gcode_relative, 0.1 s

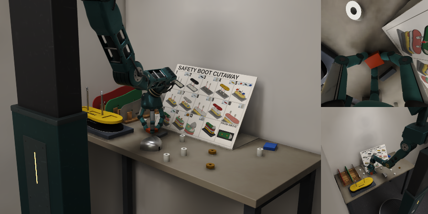R 477 122 77, 0 -1 -100, 25 -97 1, 37, tips 0 -27 152, 22 13 151, -24 14 152. Base. Camera -824 -1047 662, 73 63 -27, 65 -76 0

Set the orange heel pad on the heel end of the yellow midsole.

G91 G1 X-0.1 Y0.0 Z1.8 A0.0 B0.0 C0.0 S22.7
